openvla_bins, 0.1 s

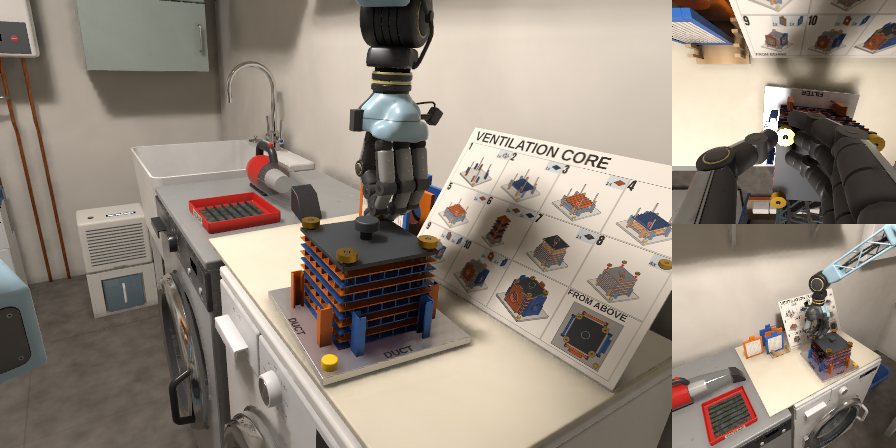R 76 -33 719, -3 93 36, 45 34 -82, 20, tips 0 -20 175, 30 13 176, 0 23 179, -30 13 176. Base. Camera 402, 3 -93 -36

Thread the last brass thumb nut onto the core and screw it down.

128 128 128 127 163 141 9 128 128 128 128 128 128 128 128 128 128 128 128 128 128 128
